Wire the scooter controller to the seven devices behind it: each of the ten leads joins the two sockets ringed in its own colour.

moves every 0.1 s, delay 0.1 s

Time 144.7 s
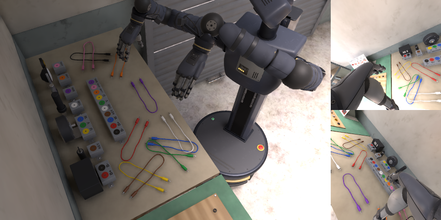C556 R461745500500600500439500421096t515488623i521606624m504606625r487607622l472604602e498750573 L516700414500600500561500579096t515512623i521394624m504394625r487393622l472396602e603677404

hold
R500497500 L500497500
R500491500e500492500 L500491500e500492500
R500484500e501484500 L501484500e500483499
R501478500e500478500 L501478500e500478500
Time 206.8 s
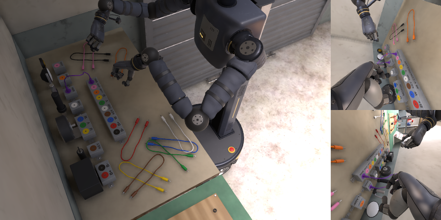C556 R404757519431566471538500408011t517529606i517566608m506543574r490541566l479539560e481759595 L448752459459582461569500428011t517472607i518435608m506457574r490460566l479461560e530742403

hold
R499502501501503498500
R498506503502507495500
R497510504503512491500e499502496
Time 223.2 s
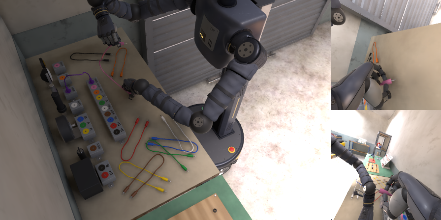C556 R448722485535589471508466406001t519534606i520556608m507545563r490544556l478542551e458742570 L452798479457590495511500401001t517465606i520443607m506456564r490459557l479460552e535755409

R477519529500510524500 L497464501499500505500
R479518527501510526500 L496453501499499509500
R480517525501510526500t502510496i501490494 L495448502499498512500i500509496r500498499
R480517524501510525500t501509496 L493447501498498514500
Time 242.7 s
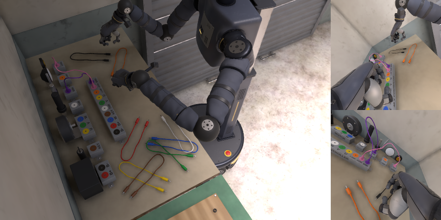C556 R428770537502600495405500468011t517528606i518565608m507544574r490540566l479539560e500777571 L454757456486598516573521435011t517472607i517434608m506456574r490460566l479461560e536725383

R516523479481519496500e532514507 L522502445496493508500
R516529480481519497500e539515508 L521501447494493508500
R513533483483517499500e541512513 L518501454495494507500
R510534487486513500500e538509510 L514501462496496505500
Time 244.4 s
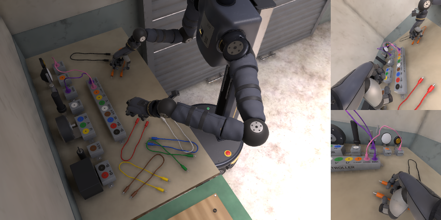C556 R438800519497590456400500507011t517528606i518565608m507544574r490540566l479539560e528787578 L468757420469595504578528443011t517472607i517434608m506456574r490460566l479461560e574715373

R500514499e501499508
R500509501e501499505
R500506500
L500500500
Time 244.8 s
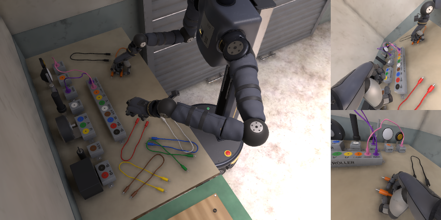C556 R438806518497590456400500507011t517528606i518565608m507544574r490540566l479539560e529786579 L468757420469595504578528443011t517472607i517434608m506456574r490460566l479461560e574715373

hold
Rt500500501i500501500
hold
Ri500500501
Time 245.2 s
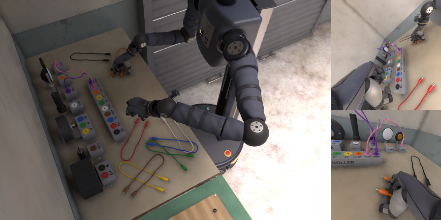C556 R438806518497590456400500507011t518528606i518565607m507544574r490540566l479539560e529786579 L468757420469595504578528443011t517472607i517434608m506456574r490460566l479461560e574715373

R500501500t500505501i500496501
Ri500495500
R500501500t500504500i501495500
Ri501495500
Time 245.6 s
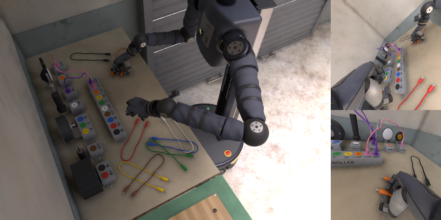C556 R438806518497590456400500507006t518532607i518562608m507544574r490540566l479539560e529786579 L468758420469595504578528443011t517472607i517434608m506456574r490460566l479461560e574715373

R500500500t499501500i500495500
Rt499502500i500495500
Rt500500499i500498499
R500501500t501503497i501496497m500500497r500501498l500500498
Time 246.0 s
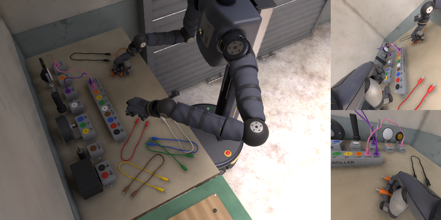C556 R438806517497590456400500507002t518533607i518557608m507544574r490540566l479539560e529787579 L468758420469595504578528443011t517472607i517434608m506456574r490460566l479461560e574715373

Rt501506496i501494496r500500497
R500500500t500503498i500498498m500500497l501500497
Rt499501499i500499499m500500497r500500497
R500500500m500500497r500500497l500500498
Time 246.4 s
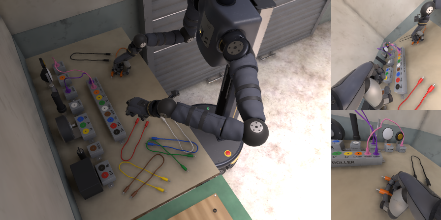C556 R438806517497590456400500507001t518534605i519557607m507544571r491540563l479539557e529787579 L468757420469595504578528443011t517472607i517434608m506456574r490460566l479461560e574715373

R500501500m500500497r500500497l500500498
Rt500502500i500496499m500500497r500500497l500500498
hold
R500502500i501496499m500500497r499501498l500501498
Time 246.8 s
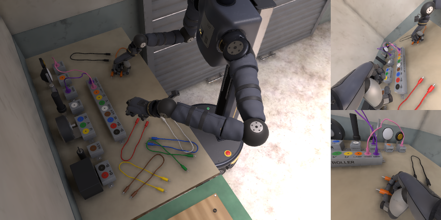C556 R438806517497590456400500507002t518534606i518558607m507544567r491540559l479539554e529787579 L468757420469595504578528443011t517472607i517434608m506456574r490460566l479461560e574715373

R500502500t501504498i501495498
Rt501505498i501494498m500501498r500501498l500501498
R500501500i501494497m500501498
Rt500506497i501493497r500501499l500501499
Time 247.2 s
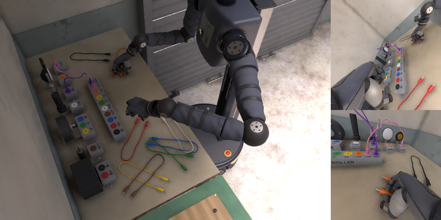C556 R438806518497590456400500507002t518534606i519557607m507545564r490541557l478541552e529787579 L468758420469595504578528443011t517472607i517434608m506456574r490460566l479461560e574715373

Rt500507496i501492496r499501499l500501499
hold
Rt501507497r500501499
R500499500t501511494i502488493r500501500 L500500501t500503500i500497500
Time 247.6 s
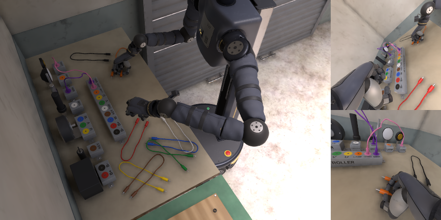C556 R438806517497590456400500507001t518535605i519557607m507545563r490542556l478542551e529787579 L468757420469595504578528443011t517472607i517434608m506456574r490460566l479461560e574715373

R500495500t502514493i503486492 L500501503
R500485500t501513494i501487493r500501500 L500502507
R500474500t502509496i498492496m500500499r500501499 L501502510499501500500
R500462500500497501500t502507497i500493497 L501502512498502500500
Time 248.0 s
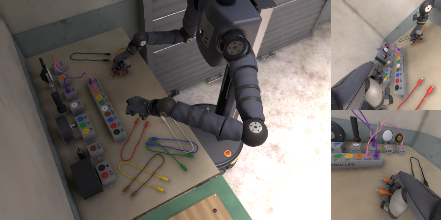C556 R438800517497590456400500507001t517535606i519556607m507545563r490543556l478542551e527786579 L468758423469595503577527443016t517475607i517431608m506456574r490460566l479461560e573716373

R499450500501493502500 L501503515497502500500
R499442500501489502500t502508496 L501503517497502499500
R499439500500485503500 L500503517498502499500
R499439500500482504500t501510495i502491495 L500503517497502500500
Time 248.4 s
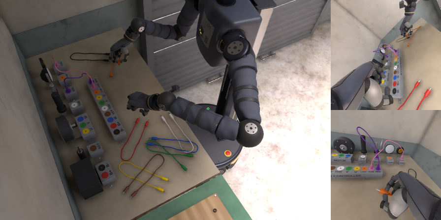C556 R438779517500590456400497495001t518534606i519556608m507545562r490543556l478542551e517784580 L468759429470595501576525440016t517475607i517431608m506456574r490460566l479461560e570717374

R499439499500481504500t501511494i502489494 L501503517497503500500
R499438499500480504500t501513493i502488492 L501503517497503500500
R500439499500478505500t502515492i503487491 L501504517497503500500
R499439499499477505500t502516491i503485490 L501504517497503500500
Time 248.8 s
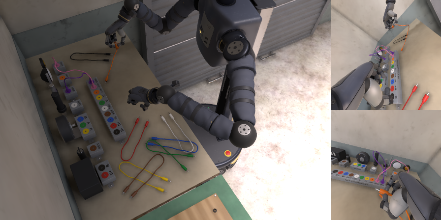C556 R438748517507591458409489461001t518535606i521556608m507545562r490543556l478542551e492771582 L468761437470595497573521435016t517475607i517431608m506456574r490460566l479461560e564721374

R499439499498477504500e457459506 L501503517496503500500
R499439500497476505500t502511494i502490494e460451516 L501503517496503500500
R500439500497476505500t502509496i502491496e464447518 L501503517497503500500e486503503
R502439499497477504500t502511494i501490494e469448509 L501503517496503500500
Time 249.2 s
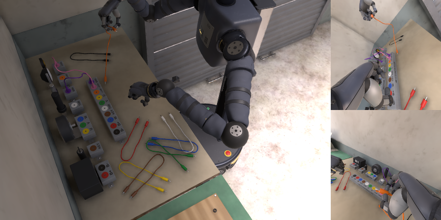C556 R438725517514590460427482434001t518535606i522556608m507545562r490543556l478542551e478756585 L468762443470595494570518431016t517475607i517431608m506456574r490460566l479461560e559723375

R504439498496477503500t502513493i499488492e474448503 L501503516496503500500
R513442496496477503500t502511494i500489493e480453501 L501503516497504500500
R524447496495479503500t502510495i500491495e485459499 L502504517496504500500
R538460496495480503500t501507497i500493497e492474500 L502503517496503501500
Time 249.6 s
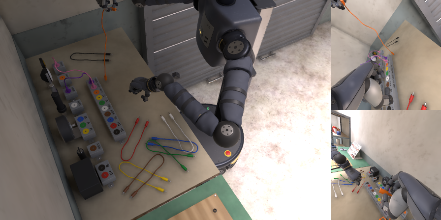C556 R442698516523589462455475414001t518535606i519556608m507545562r490543556l478542551e466732587 L469764451469595490566514427016t517475607i517431608m506456574r490460566l479461560e553724377

R550477495496481502500t501509496i501492496e498488504 L501502518497503501500
R557494493496482502500t501511495i502490495e501502501 L501503517496504500500
R559508492496484501500t501512494i502489493 L501503517496504500500
R549520491497488500500t501514493i503487492 L501503517497503501500
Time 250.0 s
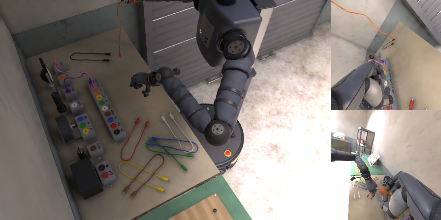C556 R468691513531588464484467407001t519535606i519556608m507545562r490543556l478542551e464728587 L469765459468594486562509422016t517475607i517431608m506456574r490460566l479461560e543728381

R533530490498492500500t501515492i503486491 L501504516497503501500
R512533489499496499500i503485490 L501504517496503500500
R489529489t502513493i503487492 L501503517496503500500
R475525489t501512494i502489493 L501503517497504501500
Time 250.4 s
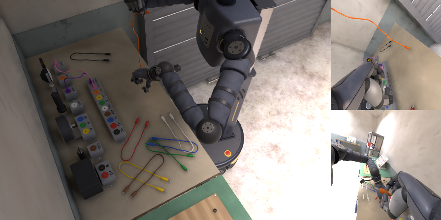C556 R474704509534587465491466406000t518535606i519556608m507545562r490543556l478542551e468739587 L470767466466592482558505419016t517475607i517431608m506456574r490460566l479461560e536731385

R470521487t501507497i501493496m500501500l500500499 L501504517497504501500
R469517486 L501504516497503501500
R469515486t501509496i501491495 L501503516498502501500
R468514486t501510495i502490494 L502503516498502500500
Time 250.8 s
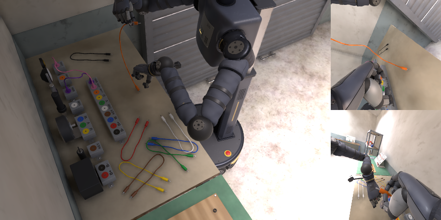C556 R461712503534587465491466406001t519534606i519556608m507546562r490543555l478542550e468742583 L470769474464591480554503416016t517475607i517431608m506456574r490460566l479461560e530734389

R468513486t501512494i502489493l501500501 L501503516498502500500
R470512487t501514493i502487492 L500502514498502501500
R473510489t501515492i503486491 L501502511498502501500
R479507491t502516491i503485490 L501502507
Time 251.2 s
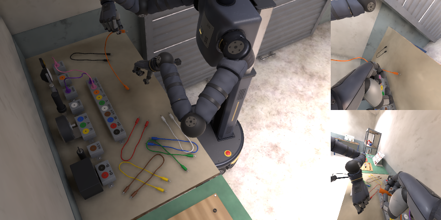C556 R447717497534587465491466406001t518535606i520556608m507546562r490543556l478542551e467741577 L470770480463590478551500414016t517475607i517431608m506456574r490460566l479461560e524736394

R486505494 L501501505
R493503497t502513493i502487492 L501500503
R498500499t501508496i502491495
R500499500t501506497i501493496
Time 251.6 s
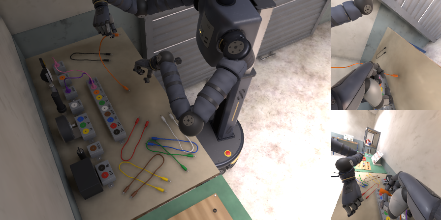C556 R443719495534587465491466406001t518535606i519556608m507546562r490543556l478542551e466740575 L470770481463590478551500414016t517475607i517431608m506456574r490460566l479461560e523736395

hold
hold
hold
hold
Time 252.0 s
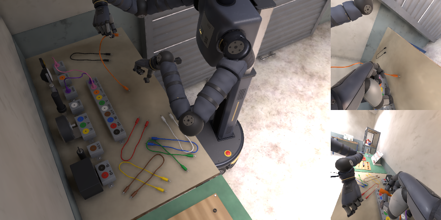C556 R443719495534587465491466406002t519534606i519556608m507546562r490543556l478542551e466740575 L470770481463590478551500414016t517475607i517431608m506456574r490460566l479461560e523736395

L500500500
hold
hold
hold
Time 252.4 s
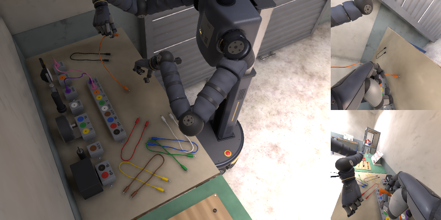C556 R443719495534587465491466406002t519534606i519556608m507546562r490543556l478542551e466740575 L470770481463590478551500414016t517475607i517431608m506456574r490460566l479461560e523736395

hold
L495502501500504500500
L490504501501509501500
L485506502502515501500
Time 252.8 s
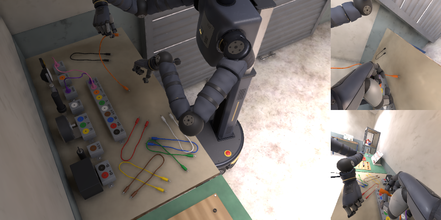C556 R443719495534587465491466406002t519534606i519556608m507546562r490543556l478542551e466740575 L468771482461590481545501411016t517475607i517431608m506456574r490460566l479461560e524736394

L481509502503520501500
L480510502504524501500
L480510502505526501500
L481511503505527501500
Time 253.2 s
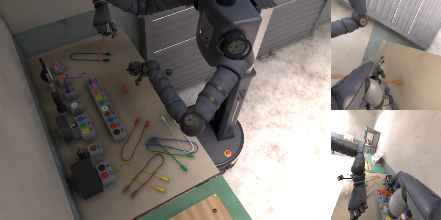C556 R443719495534587465491466406002t519534606i519556608m507546562r490543556l478542551e466740575 L460775483457590497517505402016t517475607i517431608m506456574r490460566l479461560e524733393

L482512503504526500500
L482515504504526500500
L483520506505526499500
L486527509504520499500
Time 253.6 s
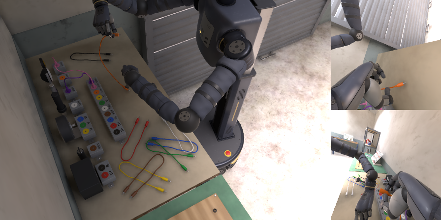C556 R443719495534587465491466406002t519534606i519556608m507546562r490543556l478542551e466740575 L452781485460590520478512403016t517475607i517431608m506456574r490460566l479461560e519733396

L488532510502512500500
L490532509501505501500
L492527507
L494521506
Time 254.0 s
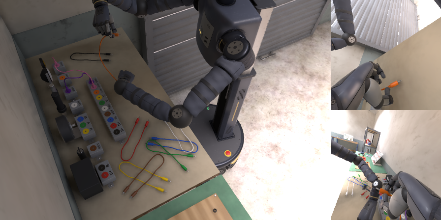C556 R443719495534587465491466406002t519534606i519556608m507546562r490543556l478542551e466740575 L447795490465589529463515409016t517475607i517431608m506456574r490460566l479461560e514742407

L495516504
L497511503
L498507502
L499504501
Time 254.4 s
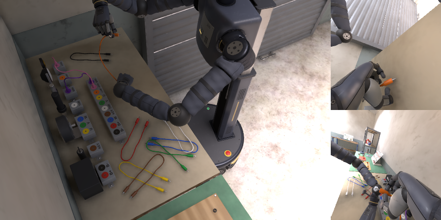C556 R443719495534587465491466406002t519534606i519556608m507546562r490543556l478542551e466740575 L445801492464589529463515408016t517475607i517431608m506456574r490460566l479461560e513747413

hold
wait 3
Lt500495500i500506500
hold
Li500506500
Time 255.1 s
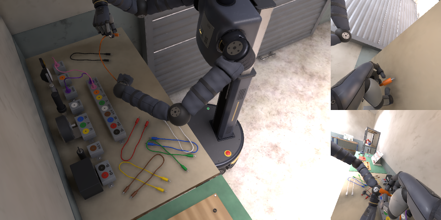C556 R443719495534587465491466406002t519534606i519556608m507546562r490543556l478542551e466740575 L445802492464589529463515408012t517472607i517434608m506456574r490460566l479461560e513747413

Lt500498500i501506500
Li501506500
Lt500498499i501506499
Lt500497499i500506499
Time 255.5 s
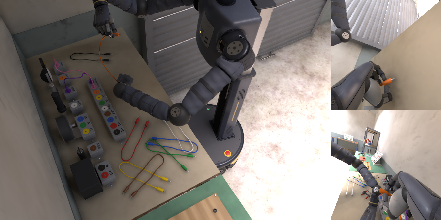C556 R443719495534587465491466406002t519534606i519556608m507546562r490543556l478542551e466740575 L445802492464589529463515408006t517469607i518441609m506456574r490460566l479461560e513747413

Lt500497500i500503500
Lt501498499i501503498m500500499l500500499
Lt501495497i501506496m500500497r500500497l500500497
Lt501492496i502508495l501500497
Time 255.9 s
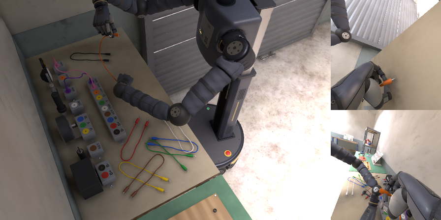C556 R443719495534587465491466406002t519534606i519556608m507546562r490543556l478542551e466740575 L445802492464589529463515408002t517468607i519444608m506456574r490460566l479461559e513747413

Lt501493496m500500497r500500497
Lt501492496i502510495m500500497r500500497l501499497
Lt501493497m500500497r500500497
Lm500500497r500500497l500500498
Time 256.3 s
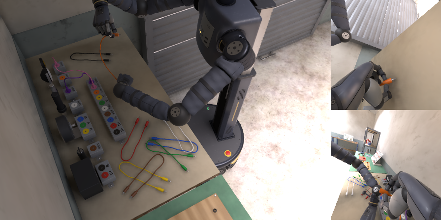C556 R443719495534587465491466406002t519534606i519556608m507546562r490543556l478542551e466740575 L445802492464589529463515408001t518466606i520444608m506456570r490460562l479461556e513747413

Lm500500497r500500497l500500498
hold
R498502502 L500498500m500500497r500499498l500499498
R494507506 L500493500e497493497
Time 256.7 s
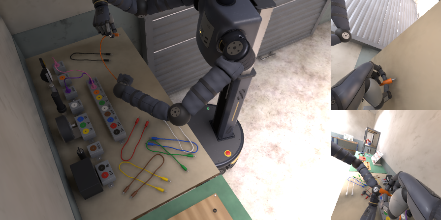C556 R443719495534587465491466406002t519534606i519556608m507546562r490543556l478542551e466740575 L445801492464589529463515408001t518466606i520444608m506456566r491460558l479460553e513747413

R487514512501501504500t499507497 L499485500
R480522519503502510500 L498476500500498502500m500499498r499499499l500499499
R475527525505504516500 L498467499501494506500
R474529527507505522500 L497456498501489511500
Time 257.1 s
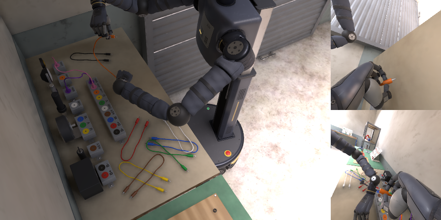C556 R435727502524591467492468406002t517534606i519556608m507546562r490543556l478542551e467742579 L444794491461588528465514407001t518466606i520444608m506456564r490459557l479459552e512743410

R475530526508505526500 L497449499501486515500r500499499e510475473
R476528524507504527500t501508496i502492495 L496448499501485518500
R477526522507503526500t501507497 L492452498501485519500
R478526522507503526500i501493496 L486457496500484518500
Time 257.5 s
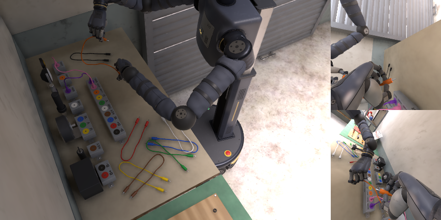C556 R421741515480596478497477403002t517534606i519556608m507546562r490543556l478542551e474746593 L440769490433573516485508401001t518466606i520444608m506455563r490458556l478459551e517731398

R478527521506503527500i501493496 L475467493498484518500
R479527520506502527500 L463483489497484519500
R481528519506502527500 L456502487496484519500
R481531519505501527500 L453518486495485518500
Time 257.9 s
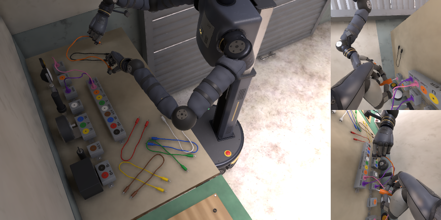C556 R411751523447583487501485401002t517534606i519556608m507546562r490543556l478542551e481751600 L427759486416554498505504400001t518466606i520444608m506455563r490458556l478459551e517733399

R482534518504500527500t502508496i501492495 L458528487495488515500
R484539516504500527500 L468533489496491510500
R486541514504499525500t502510495i501491494e530520508 L479532492498495505500
R489539510503499522500t502511494i502489493 L489527495499498502500
